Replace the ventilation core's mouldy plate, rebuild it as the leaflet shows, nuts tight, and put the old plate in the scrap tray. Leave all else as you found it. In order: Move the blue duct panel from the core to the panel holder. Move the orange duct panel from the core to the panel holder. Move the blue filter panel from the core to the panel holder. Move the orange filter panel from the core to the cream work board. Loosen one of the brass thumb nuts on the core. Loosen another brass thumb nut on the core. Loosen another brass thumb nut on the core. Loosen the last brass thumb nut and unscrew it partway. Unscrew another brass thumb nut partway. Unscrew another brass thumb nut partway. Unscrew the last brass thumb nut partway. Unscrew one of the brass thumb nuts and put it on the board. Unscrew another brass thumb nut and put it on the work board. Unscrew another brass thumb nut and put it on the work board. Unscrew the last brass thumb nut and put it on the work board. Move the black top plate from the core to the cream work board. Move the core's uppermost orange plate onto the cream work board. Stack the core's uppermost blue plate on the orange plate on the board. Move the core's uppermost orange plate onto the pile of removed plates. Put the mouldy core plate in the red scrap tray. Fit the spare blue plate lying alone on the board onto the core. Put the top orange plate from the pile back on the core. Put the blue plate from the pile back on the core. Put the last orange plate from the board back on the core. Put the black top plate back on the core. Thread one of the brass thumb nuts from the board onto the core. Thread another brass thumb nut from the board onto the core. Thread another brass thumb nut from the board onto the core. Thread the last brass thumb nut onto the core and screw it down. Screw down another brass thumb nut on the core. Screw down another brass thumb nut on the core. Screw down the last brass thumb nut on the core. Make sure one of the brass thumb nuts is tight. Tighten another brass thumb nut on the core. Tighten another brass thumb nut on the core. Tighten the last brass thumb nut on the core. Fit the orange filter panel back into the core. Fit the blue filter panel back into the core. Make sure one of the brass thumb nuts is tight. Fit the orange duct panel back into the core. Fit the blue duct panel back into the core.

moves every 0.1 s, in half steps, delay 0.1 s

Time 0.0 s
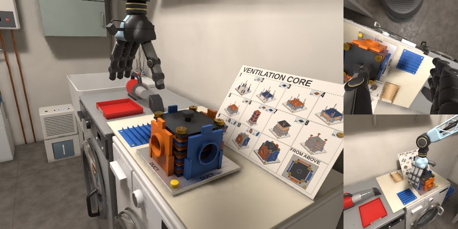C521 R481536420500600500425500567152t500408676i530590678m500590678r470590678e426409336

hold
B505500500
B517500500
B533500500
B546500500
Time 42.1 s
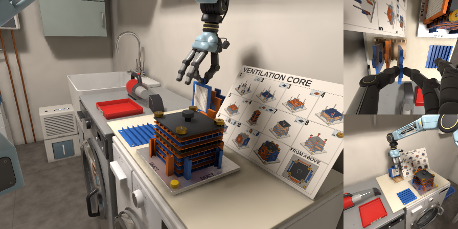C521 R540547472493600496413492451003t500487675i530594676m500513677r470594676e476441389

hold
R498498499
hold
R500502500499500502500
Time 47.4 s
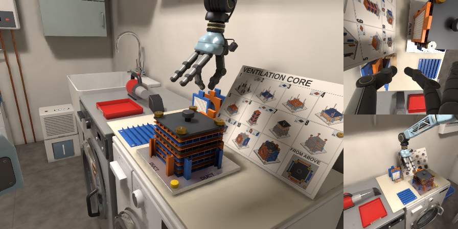C521 R539546444493600496413492452017t500479676i530624658m500519678r470625657e472427371

R498498400i500502498
R496498407
R499504418e491480451
R499508430i500503497e503488446
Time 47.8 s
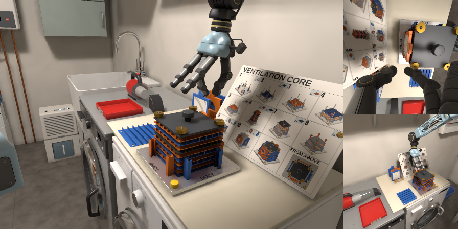C521 R539545422493600497413492451017t500479676i530623659m500519678r470625657e467419359

R499510442498500499500e509494448
R497514457e511498458
R498520476e515504474
R501524491e517510487
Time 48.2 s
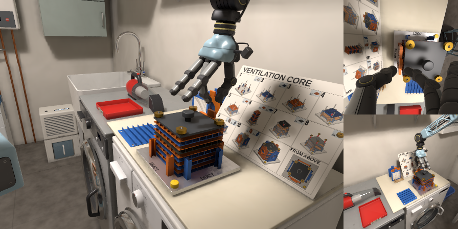C521 R539548410494600497413493451017t500479676i530623659m500519678r470625657e469417348

hold
R500504500
hold
hold
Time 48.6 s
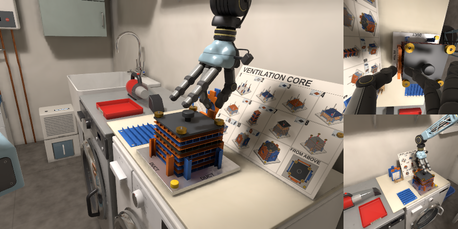C521 R539551408493600496413492451017t500479676i530622659m500519678r470625657e471418347

R498516503
R496530507
R499536506
R501530503
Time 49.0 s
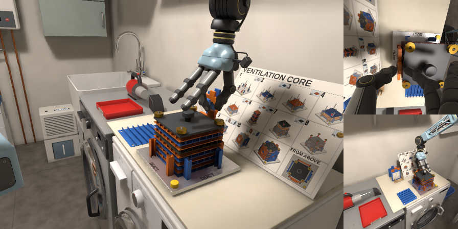C521 R538554409493600496413492452017t500479676i530622659m500519678r470625657e472419347

R500516500
R498504499
hold
hold
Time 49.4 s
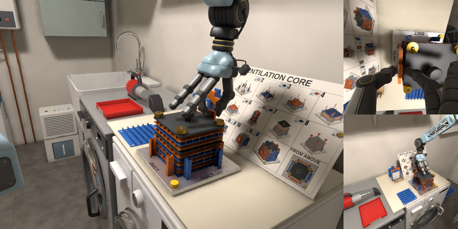C521 R538558409493600496413492452016t500479676i530622659m500518678r470625657e474421348

Rt500502500i500502498m500499500
Rt500505500m500496500
hold
Rt500505500m500496500
Rt500505500m500496500
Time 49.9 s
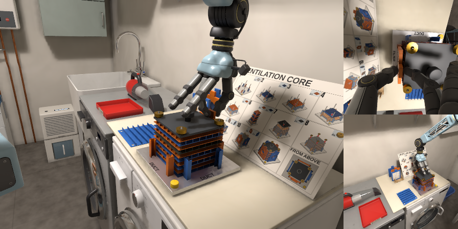C521 R538558409493600496413492452010t500482676i530621660m500516678r470625657e474421348

Rt500505500m500496500
Rt500501500m500499500
Rt500507497i500501499m500487495r500498502
Rt500515492i500498502m500475488r500495505
Rt500521489i500494505m500467482r500491508
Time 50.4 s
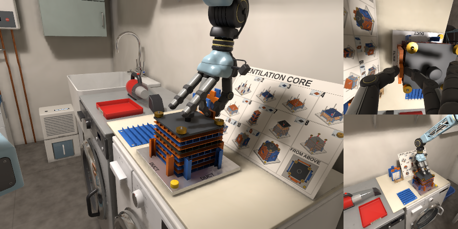C521 R538558409493600496413492452006t500485676i530621660m500515678r470624657e474421348

Ri500492506r500491507
Rt500520490i500492506m500468483r500492506
R500496500i500493505r500492506
R500478500i500493504r500492505
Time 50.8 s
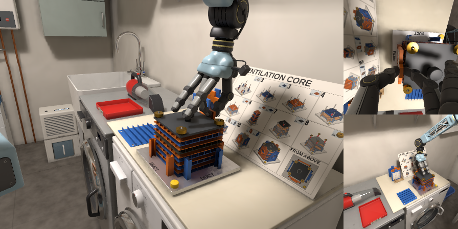C521 R538558409493600496413492452003t500487675i530613667m500513677r470614666e474421348

R500458500i500494504r500492505
R500438500i500495503r500496503
R500430500i500494503r500494503
R499436502i500496502r500497502
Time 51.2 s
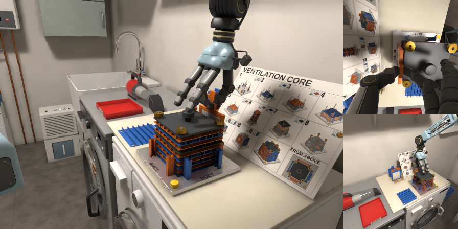C521 R538550409494600496413493451003t500487675i530606671m500513677r470606671e471418347

R499444509i500496502r500501499
R498454527i500496502
R498462547
R497466570500502500500
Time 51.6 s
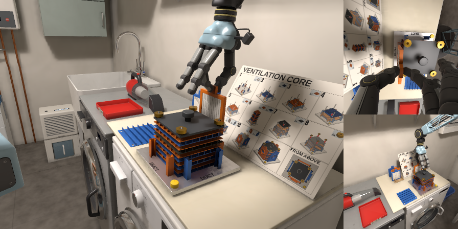C521 R538537412494600497413493452003t500487675i530600674m500513677r470601674e466415346

R496466588i500497501r500506496
R494464598
R495464604
R494466605i500498501
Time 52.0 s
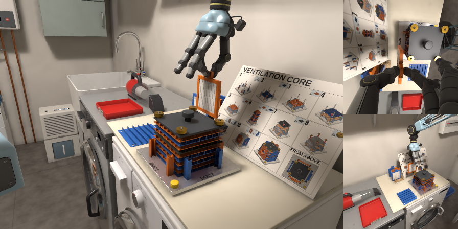C521 R537530429493600496412492452003t500487675i530596676m500513677r470603674e468418354

R494468605
R493468607
R493470607
R495478608
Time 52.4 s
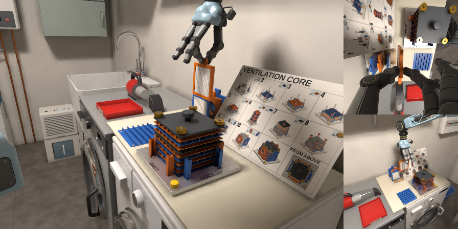C521 R536523452493600496412492452003t500487675i530594677m500513677r470603674e472424366

R495484608
R494494610
R493502607
R494514598
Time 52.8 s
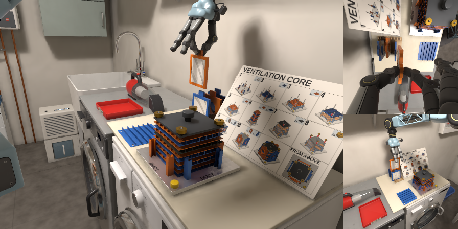C521 R535519475493600496412492452003t500487675i530594677m500513677r470603674e475436383

R497524586
R498544568
R499566550
R500586537
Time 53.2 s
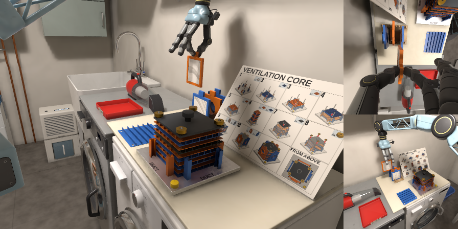C521 R533524494493600496412492452003t500487675i530594677m500513677r470603674e477450399

R501594531
R499592525
R500582516
R499568506
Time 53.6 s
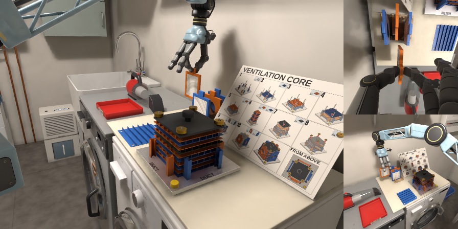C521 R533543501493600496412492452003t500487675i530594677m500513677r470603674e479460405

R499558502
R499546502
R500534500
R500516500
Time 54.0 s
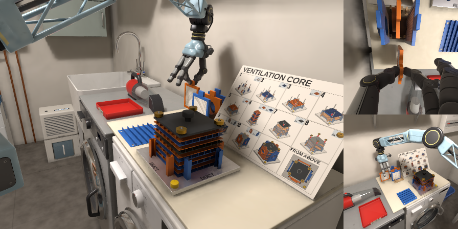C521 R533556502494600496412492452003t500487675i530594677m500513677r470603674e481465406

R501504498
hold
hold
hold
R500500500499500502500
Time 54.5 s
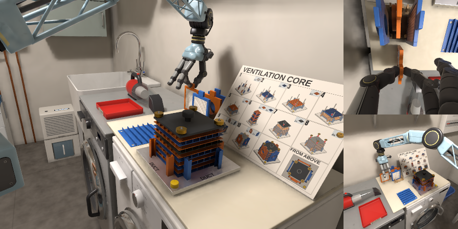C521 R533559502494600496412493452003t500487675i530594677m500513677r470603674e481465406

R502504501500500504500
R502508501
R502510501499500502500
R500508500
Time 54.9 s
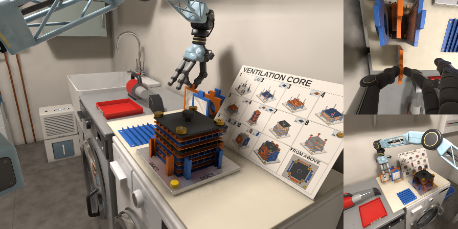C521 R533560502492600496413491452003t500487675i530594677m500513677r470603674e482467407

R500510500
R500508500
R500506500
R500504500
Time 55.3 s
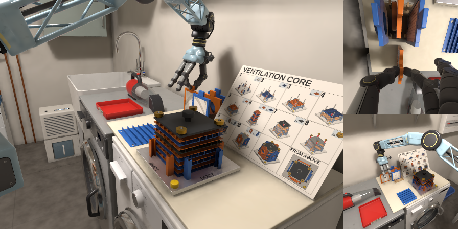C521 R533562503492600496413491452003t500487675i530594677m500513677r470603674e482468408

R500500500
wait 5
Rt500519491m500470484
Rt500509496m500485494r500502499
Rt500499500m500499500r500501500
Rm500501500
hold
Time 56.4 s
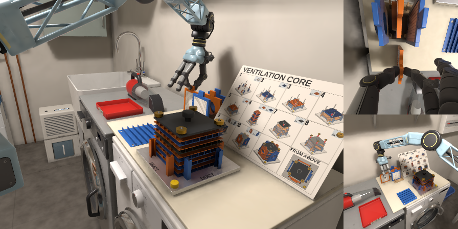C521 R533562503492600496413491452005t500486675i530594677m500514677r470603673e482468408

Rt500499500r500499501
Rt500498500i500504498m500501500r500501499
Rt500493500i500507497m500505500r500505497
Rt500488500i500517491m500510500r500513491
Rt500487500i500517490m500512500r500516488
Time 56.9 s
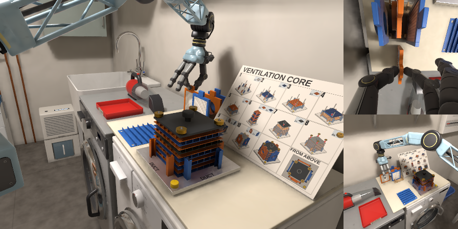C521 R533562503492600496413491452011t500483675i530597675m500517678r470604673e482468408

Ri500515490m500508500
Ri500512491m500503500r500508494
Ri500511491r500506496
R498486499r500505496
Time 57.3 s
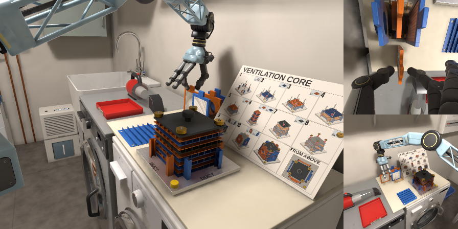C521 R533562503492600496413491452033t500471675i530616664m500528678r470615665e482468408

R498466499r500506495
R500456496500510500500i500502498r500506494
R499460490500524500500
R497468473500548500500r500503497
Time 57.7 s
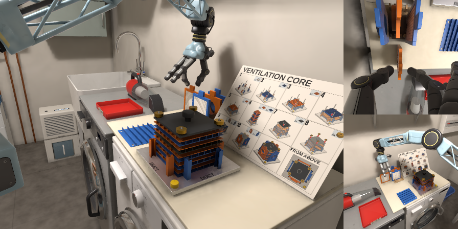C521 R533556502492600496411491455034t500470675i530624658m500527678r470622659e481466407

R493472452500574500500r500503497
R489480438500588500500r500503497
R489488436500592500500r500503497
R490492434500592500500r500503497
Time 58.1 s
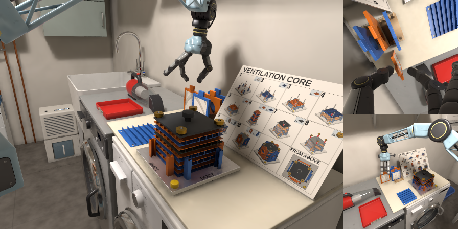C521 R532550494491600501400491502034t500470675i530624657m500527678r470620661e478452398

R489492431497594501500r500503497
R489490431497596501500
R487492435498596499500r500503497
R486492432500596500500r500503497
